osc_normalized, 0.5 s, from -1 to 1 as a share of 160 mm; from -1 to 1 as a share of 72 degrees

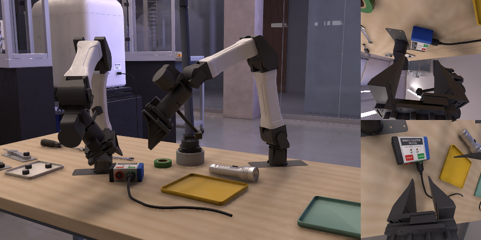R 233 -253 98, -26 51 -82, 10 86 51, 35. L 169 -139 115, -7 -69 -72, 99 -11 1, 75. Camera 1390 -193 399, -98 11 -17, 12 99 -1

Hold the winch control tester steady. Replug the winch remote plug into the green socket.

[-0.010, -0.002, 0.005, -0.001, 0.004, 0.005, 0.07, -0.012, 0.054, 0.003, 0.022, 0.007, -0.002, -0.99]
